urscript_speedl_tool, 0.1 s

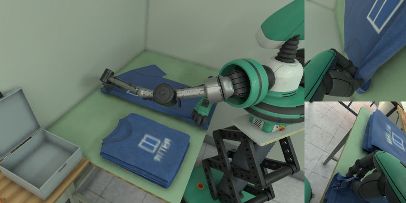R 315 754 769, 1 100 1, -53 1 -85, 0, tips 16 44 122, 28 55 125, 5 58 126, -13 51 122, -28 52 109. L -209 757 1018, -41 89 21, -40 4 -92, 0, tips 21 -41 124, 21 -58 127, 5 -43 123, -12 -47 122, -28 -49 109. Base. Camera 792, 5 63 77, 100 -8 0

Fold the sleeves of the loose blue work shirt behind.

speedl(in_tool([0.002, 0.034, 0.024, 0.00, 0.00, 0.00]), a=5) # right
rq_move(255) # right
set_thumb([0.000, 0.000, 0.000]) # right
set_index([0.000, 0.000, 0.000]) # right
set_middle([0.000, 0.000, 0.000]) # right
set_ring([0.000, 0.000, 0.000]) # right
set_little([0.000, 0.000, 0.000]) # right
speedl(in_tool([0.007, 0.038, 0.019, 0.01, 0.04, 0.05]), a=5) # left
rq_move(255) # left
set_thumb([0.000, 0.000, 0.000]) # left
set_index([0.000, 0.000, 0.000]) # left
set_middle([0.000, 0.000, 0.000]) # left
set_ring([0.000, 0.000, 0.000]) # left
set_little([0.000, 0.000, 0.000]) # left
set_base([0.000, 0.000, 0.00])
